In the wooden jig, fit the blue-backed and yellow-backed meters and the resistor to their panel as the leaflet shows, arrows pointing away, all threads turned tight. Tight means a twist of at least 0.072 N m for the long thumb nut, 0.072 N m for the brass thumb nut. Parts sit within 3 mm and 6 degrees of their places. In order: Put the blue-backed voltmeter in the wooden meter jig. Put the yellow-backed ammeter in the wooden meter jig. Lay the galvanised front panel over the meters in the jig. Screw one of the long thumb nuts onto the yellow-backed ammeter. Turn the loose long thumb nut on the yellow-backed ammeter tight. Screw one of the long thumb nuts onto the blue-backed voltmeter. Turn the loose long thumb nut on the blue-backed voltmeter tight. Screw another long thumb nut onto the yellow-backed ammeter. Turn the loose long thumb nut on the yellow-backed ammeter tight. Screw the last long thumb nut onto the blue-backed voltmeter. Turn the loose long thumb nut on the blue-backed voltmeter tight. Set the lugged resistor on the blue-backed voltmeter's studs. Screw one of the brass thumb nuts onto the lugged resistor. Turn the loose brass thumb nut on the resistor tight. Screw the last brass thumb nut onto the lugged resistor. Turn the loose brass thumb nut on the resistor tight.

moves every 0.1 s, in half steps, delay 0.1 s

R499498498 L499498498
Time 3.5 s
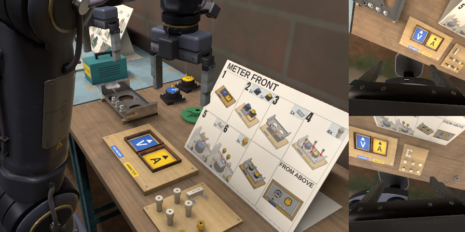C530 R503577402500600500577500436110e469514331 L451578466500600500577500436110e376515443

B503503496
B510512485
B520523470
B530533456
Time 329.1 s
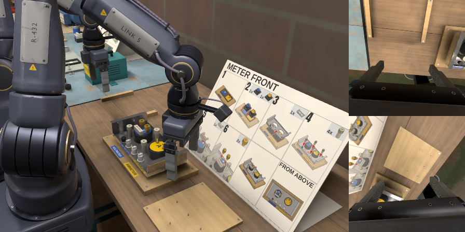C530 R506620400500600501455501411110e444515411 L436619510500600500553500415110e375513493

R514496461498514499500
R505498482
hold
hold
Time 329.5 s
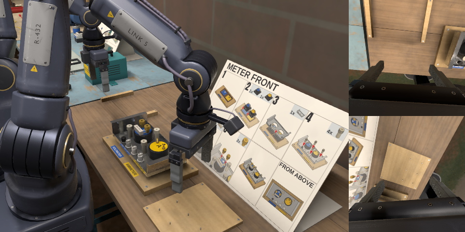C530 R510619391500600501445500416110e449515409 L436619510500600500553500415110e375513493

hold
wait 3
R500500500
hold
hold
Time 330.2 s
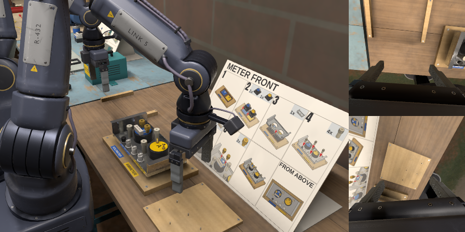C530 R510619391500600500445500416110e449515409 L436619510500600500553500415110e375513493

hold
hold
hold
hold
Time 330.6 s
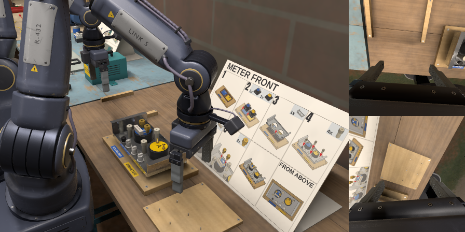C530 R510619391500600500445500416110e449515410 L436619510500600500553500415110e375513493

hold
hold
hold
hold
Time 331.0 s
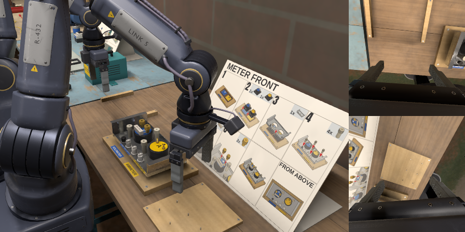C530 R510619391500600500445500416110e449515409 L436619510500600500553500415110e375513493

done
